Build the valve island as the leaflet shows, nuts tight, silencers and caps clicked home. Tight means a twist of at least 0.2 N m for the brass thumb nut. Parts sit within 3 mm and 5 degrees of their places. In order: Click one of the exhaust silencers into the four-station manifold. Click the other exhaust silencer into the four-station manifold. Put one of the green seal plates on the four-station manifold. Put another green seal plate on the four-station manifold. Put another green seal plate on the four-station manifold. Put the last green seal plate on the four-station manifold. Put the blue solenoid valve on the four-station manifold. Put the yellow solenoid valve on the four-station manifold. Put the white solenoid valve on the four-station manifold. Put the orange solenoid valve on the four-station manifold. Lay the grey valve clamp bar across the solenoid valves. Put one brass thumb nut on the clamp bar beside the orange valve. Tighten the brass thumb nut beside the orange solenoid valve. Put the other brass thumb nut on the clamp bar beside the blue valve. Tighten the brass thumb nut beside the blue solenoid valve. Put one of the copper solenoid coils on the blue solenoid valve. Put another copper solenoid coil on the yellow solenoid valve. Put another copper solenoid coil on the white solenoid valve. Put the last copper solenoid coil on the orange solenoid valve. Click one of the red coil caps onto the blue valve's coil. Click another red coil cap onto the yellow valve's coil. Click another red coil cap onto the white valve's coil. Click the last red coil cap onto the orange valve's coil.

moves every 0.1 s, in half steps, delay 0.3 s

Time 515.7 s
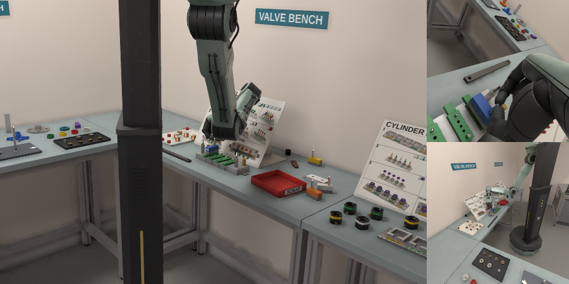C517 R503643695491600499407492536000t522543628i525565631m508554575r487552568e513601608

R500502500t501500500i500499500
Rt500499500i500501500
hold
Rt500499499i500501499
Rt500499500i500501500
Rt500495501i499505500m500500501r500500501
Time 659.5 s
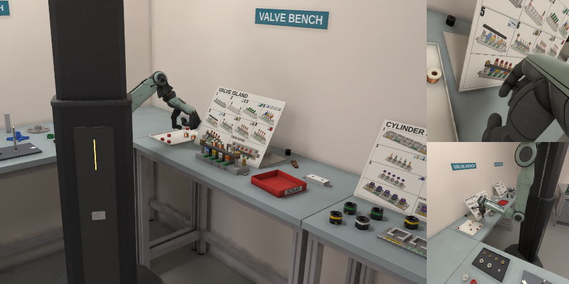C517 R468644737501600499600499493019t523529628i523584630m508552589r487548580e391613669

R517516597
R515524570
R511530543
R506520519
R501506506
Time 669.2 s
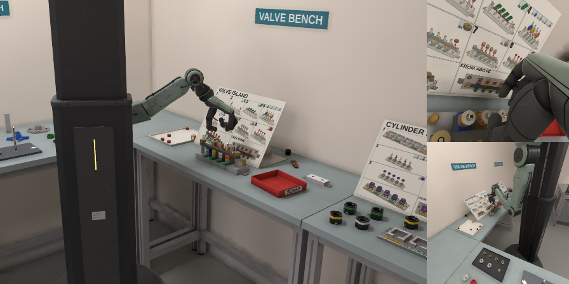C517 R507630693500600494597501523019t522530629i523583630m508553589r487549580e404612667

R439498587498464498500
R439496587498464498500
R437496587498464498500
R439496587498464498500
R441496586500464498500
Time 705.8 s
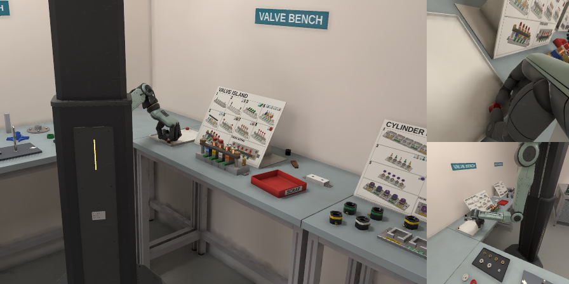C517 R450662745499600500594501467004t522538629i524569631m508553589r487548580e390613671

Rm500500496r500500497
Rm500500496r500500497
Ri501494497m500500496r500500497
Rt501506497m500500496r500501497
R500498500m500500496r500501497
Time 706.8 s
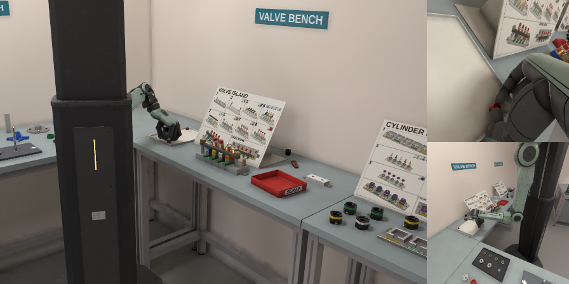C517 R450659745499600500594501467003t522539629i524569631m508553577r487549570e390613671

R563452439498492500500
R570466434500494500500
R573474429500494500500
R573478429498492498500
R573478429498492498500
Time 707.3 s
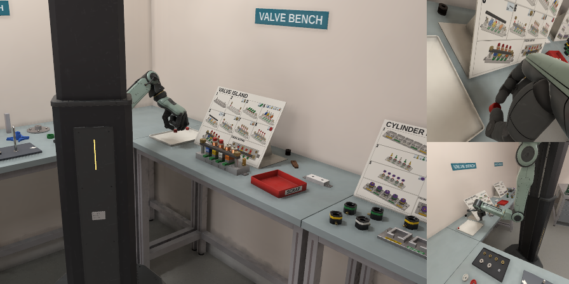C517 R462644733498600500596502473004t522539629i524569631m508554576r487551567e390614667

R573478429500492498500
R575478429500494498500
R575478429498494498500
R573478429498492498500
R575478429500492498500
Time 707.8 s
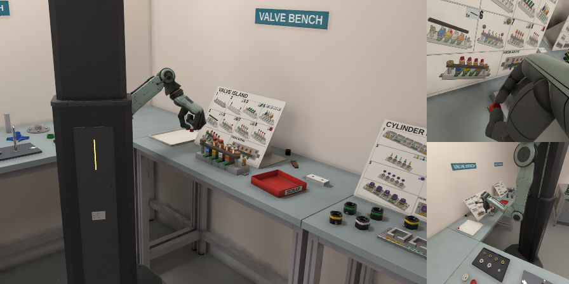C517 R482637713497600500598503481004t522539629i524569631m508554576r487551567e392614666

R575478429500494498500
R573480429500494498500
R573486429498492498500
R570498434498492498500
R561512442500494498500
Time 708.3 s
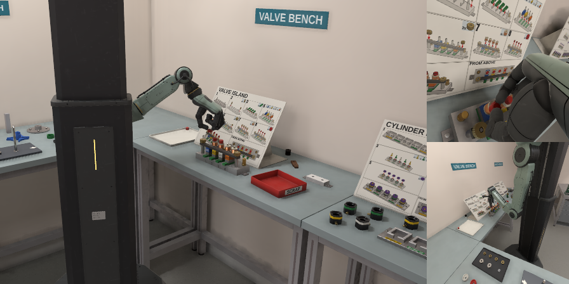C517 R502631693497600500599503488004t522539629i524569631m508554576r487551567e403612667

R539528461500496498500
R517538482
R503526497500498498500
hold
hold
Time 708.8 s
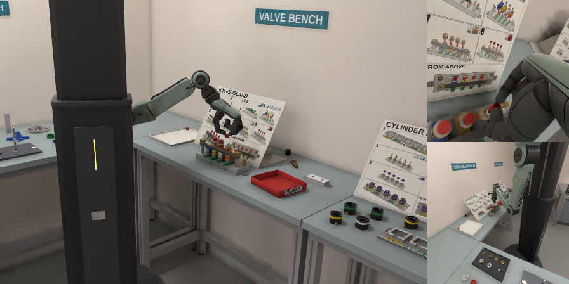C517 R518634678497600499600503494004t522539629i524569631m508554576r487551567e410611666

hold
R498504500500500498500
R496508501501500496500
R498508500
R500508500
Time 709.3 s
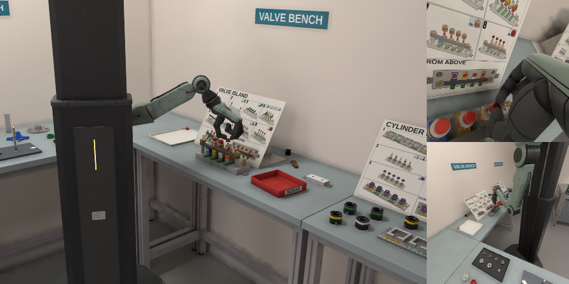C517 R518636678498600499600502495004t522539629i524569631m508554576r487551567e409611665

R500508500
R500510500
R500508500
R500506500
R500504500
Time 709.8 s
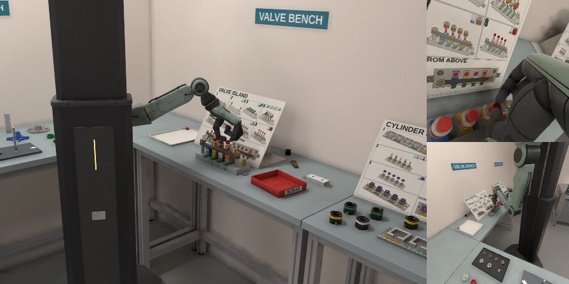C517 R518639678500600500600500495004t522539629i524569631m508554576r487551567e407612665

R500504500
hold
hold
R500508500
R498514500
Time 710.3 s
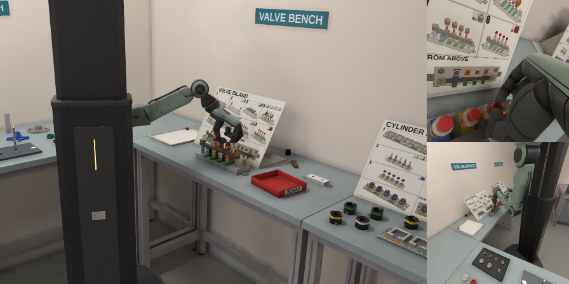C517 R518640678500600500600500495004t522539629i524569631m508554576r487551567e407612665

R498518500
R498522500500500502500
R498522500
R498520500
hold
hold
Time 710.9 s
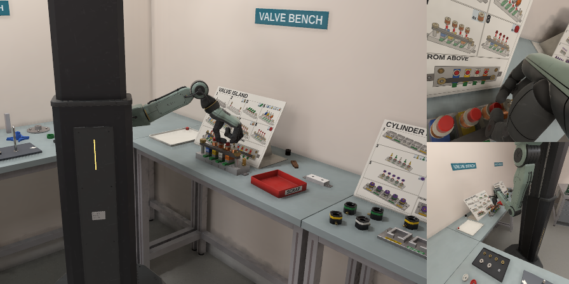C517 R518641678500600500600500495004t523538628i524569630m508554576r487551567e407612665

R498512500t500503499i500497499r500501500
R498506500t500500501i500499500r500500501
R498502500t500499500i500501500r500499500
R498498500
R498496500t500498500i500502500r500500499
Rt500498500
Rt500495500i499505500m500500501r500500501
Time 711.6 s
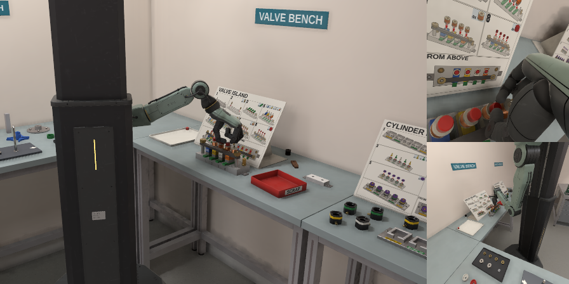C517 R518641678499600500600501495005t523538628i524570630m508554576r487550568e407612665

R500498500i499508500m500499506r500499506
Rt500498501m500500507r500499508
Rt500501501i500504501m500500507r500499507
R500496500t500500501i500502501m499500506r500499506
R499482504500502500500m499499505
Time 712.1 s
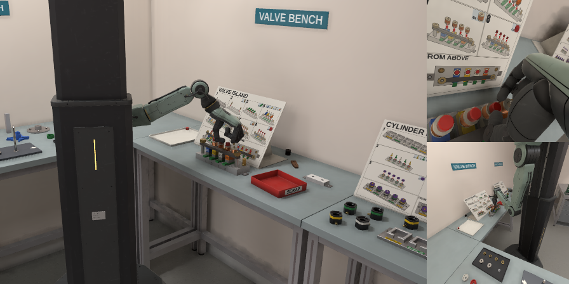C517 R518640678499600500600501495014t522532628i524577630m508553580r487549571e407612665

R492468512t500499500m500499504r500500503
R479466533500502500500
R461474558500504500500
R449490575500506500500m500500501
R444502582500506500500
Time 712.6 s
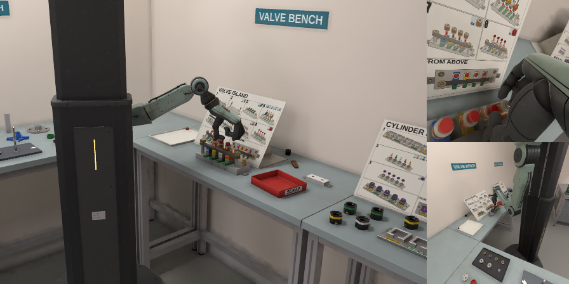C517 R516636680500600500600500494015t522533629i523580631m508553589r487548579e407612666

R444510584500506502500
R445514586500506502500
R443516586500504502500
R444514584500504500500
R444514584500506502500
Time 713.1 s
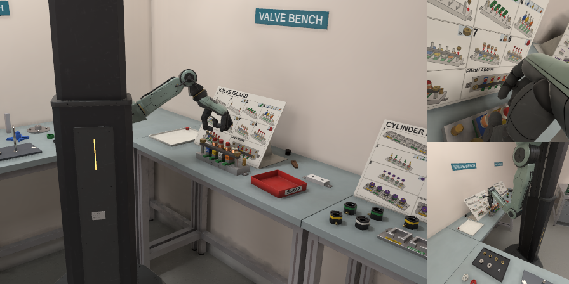C517 R502635701500600500599500488015t522533629i523580631m508553590r487549580e400613669

R443514584502506502500
R443514586502504502500
R445514586500504502500
R445514586500506502500
R444514584500506502500
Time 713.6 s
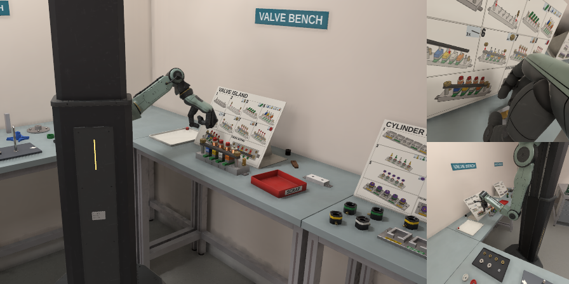C517 R486638725500600500598500482015t522533629i523580631m508553590r487549580e397613672

R447514585500506502500
R452512588502504502500
R459512593502504502500
R465512595500506502500
R476512599500506500500
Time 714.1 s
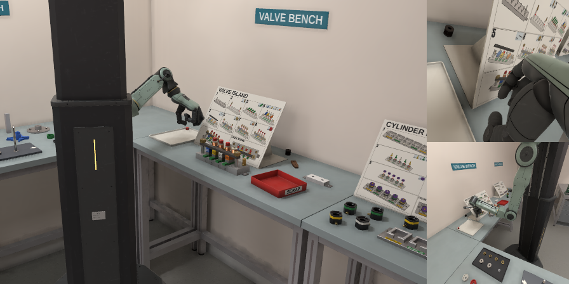C517 R471642749500600499597500476015t522533629i523580631m508553590r487549580e399611683

R487512601502504500500
R497510601502504502500
R507508599502506502500
R511510590
R511514579502504500500
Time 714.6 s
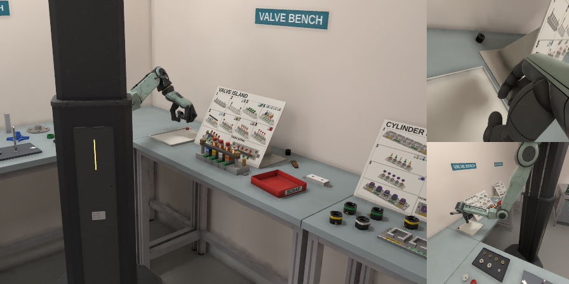C517 R465646776500600499596499472015t522533629i523580631m508553590r487549580e403603705

R507522562502504500500
R505528542
R503522522502502500500
R501508506
R502502498
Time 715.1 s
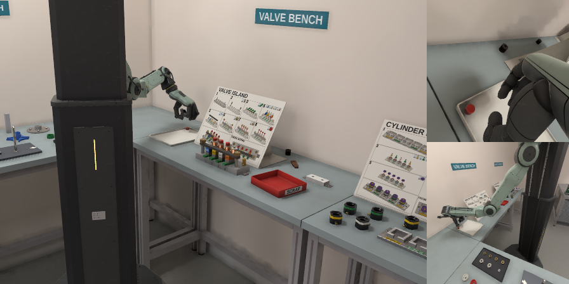C517 R467651798500600499594500467015t522533629i524580631m508553590r487549580e408591724

hold
hold
R504514507
R507532515
R507538515
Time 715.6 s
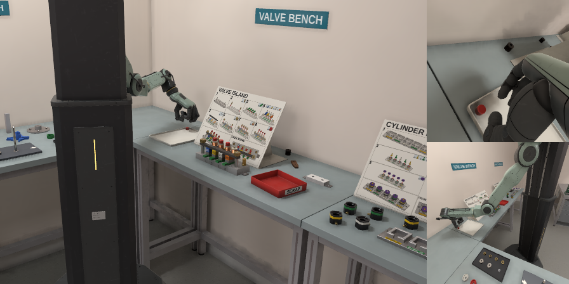C517 R467653799500600500594500466015t522533629i523580631m508553590r487549580e408590724

R504538509500498500500
R501526504
hold
R500500500
hold
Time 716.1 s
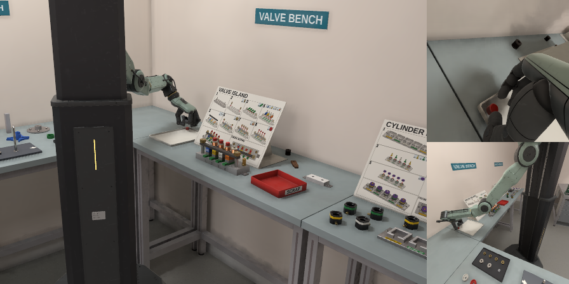C517 R469661802500600499594500467015t522533629i524580631m508553590r487549580e410585729

Rt500501500i500499500
Rt500504500i500496500
Rt500505500i500495500
Ri501495500
Ri501495500
Rt500502500i501495500
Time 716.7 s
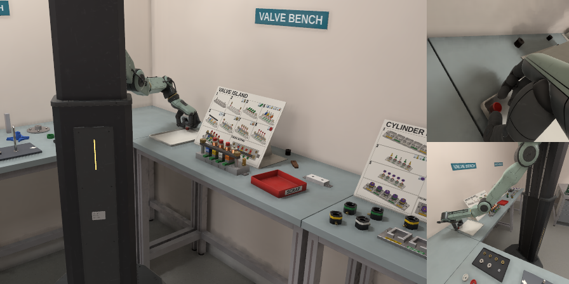C517 R469662802500600500594500467011t522535629i523577631m508553590r487549580e410586729

Ri500495500
Rt500503500i500495500
Rt500499500i500498500
Rt500501498i500498498m500500499r500500499
Rt500504497i501496497m500500496r500500497
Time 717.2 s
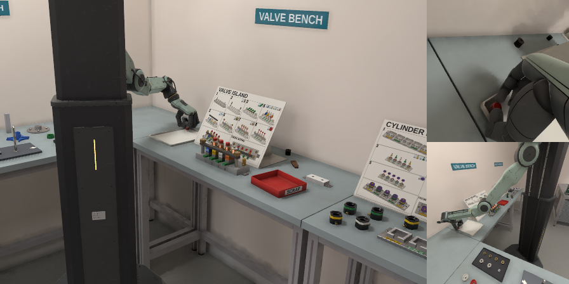C517 R469662802500600500594500467004t523539629i524570631m508553590r487549580e410586729

Rt501506497i501496497r500500496
Rm500500496r500500496
Rt501507498i501495498m500500496r500500497
Rt500507498m500500496r500500497
Ri501494498m500500496r500500497
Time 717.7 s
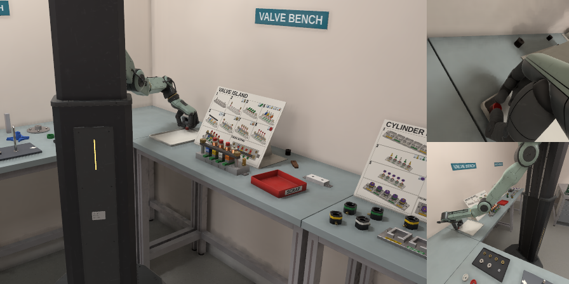C517 R469662802500600500594500467004t523538629i525569630m508553586r487549576e410586729

Rm500500496r500501497
Rm500500496r500501497
R500486498
R499464496m500501497r500501497
R499452484
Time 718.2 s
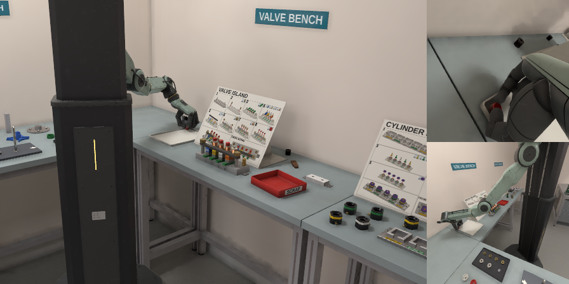C517 R469662802500600500594500467003t522539629i525569631m508553579r487549571e410586729

R497450466
R496452454r500501499
R495460440
R494472426
R493482411
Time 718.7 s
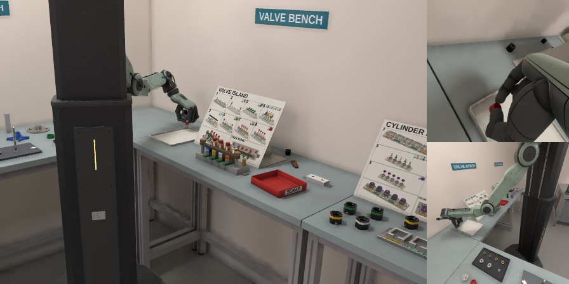C517 R468651797500600500594500467004t522539629i525569631m508554576r487551568e408593721

R495486401
R504488395
R514488393
R524488394
R533488399498500500500
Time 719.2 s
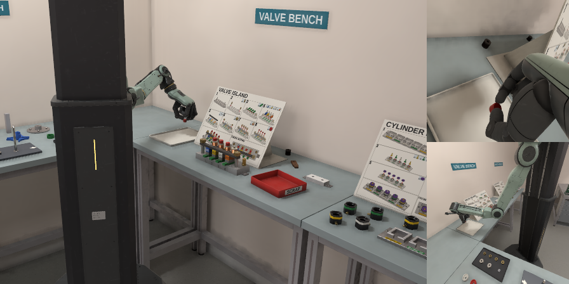C517 R467644774500600501595500467004t522539629i525569631m508554576r487551567e403605700

R544486402
R551486407
R556484410498500500500
R557484412
R557484412498500498500
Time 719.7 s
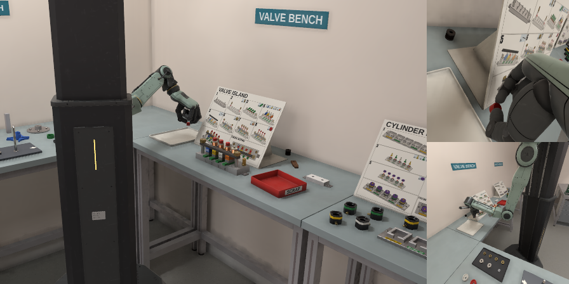C517 R476640746500600501595500468004t522539629i525569631m508554576r487551567e401611682

R556486410
R559484412
R559484412498500498500
R559484412
R557484412
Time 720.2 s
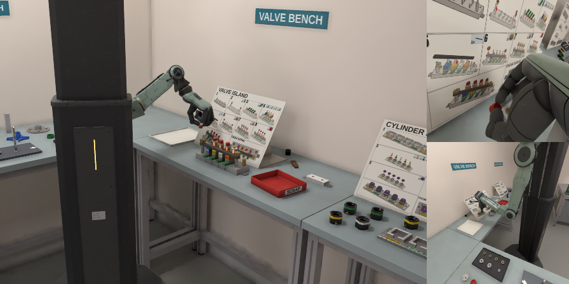C517 R491636721499600500595501468004t522539629i525569631m508554576r487551567e402612675

R557484412
R557484412
R559484412
R559486412
R557496414
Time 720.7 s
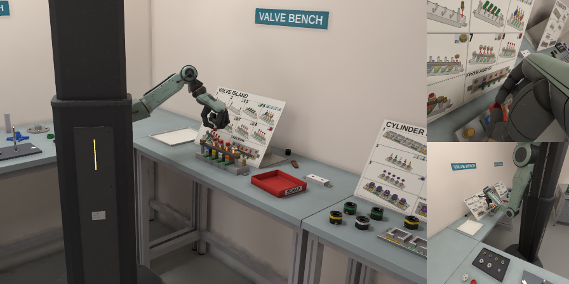C517 R507632697499600500595501468004t522539629i525569631m508554576r487551567e407611671

R552510419
R540524438498498498500
R521538467
R508536488
hold
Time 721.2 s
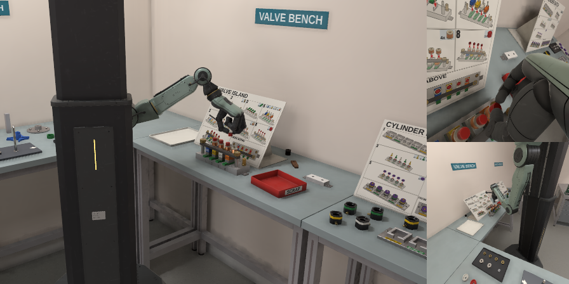C517 R522631673499600500595501469004t522539629i525569631m508554576r487551567e416610667

R498504502
hold
hold
R498504500504500499500
R498506500505500497500
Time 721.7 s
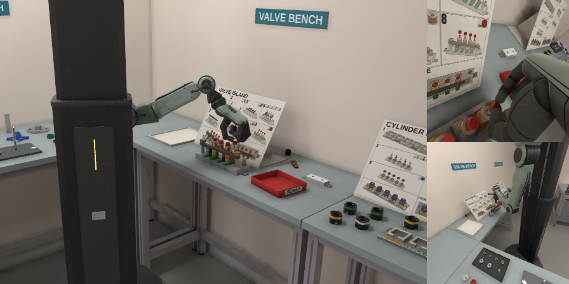C517 R524637670500600499595500469004t522539629i525569631m508554576r487551567e414610666

R498506500
R498508502
R500510502
R500510500
R500506500
